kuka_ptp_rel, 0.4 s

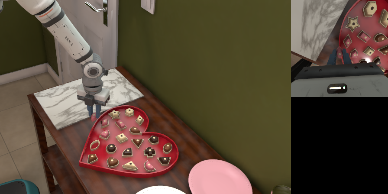R joints 11 32 117 0 31 -59, 521 -87 851, 1 0 -100, 74 -67 1, 20. Torso joints 482. Base. Camera 271 -938 1657, 38 68 -63, 90 -43 8

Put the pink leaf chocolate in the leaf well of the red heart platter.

PTP_REL {A1 10.23, A2 1.74, A3 -0.45, A4 0.31, A5 -1.15, A6 -4.37}
GRIP(17.8)
